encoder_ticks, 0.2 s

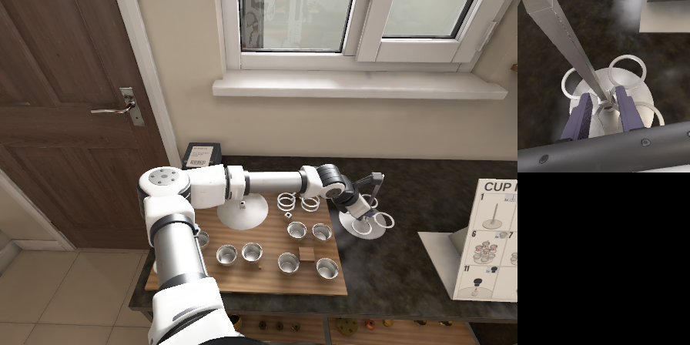R joints -16 86 102 109 105 35 -9, 613 -447 63, 3 -71 -71, -100 -3 -1, 32. Torso joints 638. Base. Head -15 43. Camera 250 -22 635, 71 -19 -68, -26 -97 0
1865,3029,3207,3284,3237,2449,1946,32,638,0,0,2048,1876,2537

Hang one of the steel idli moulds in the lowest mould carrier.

1826,3057,3190,3322,3197,2470,1960,32,638,0,0,2048,1876,2537
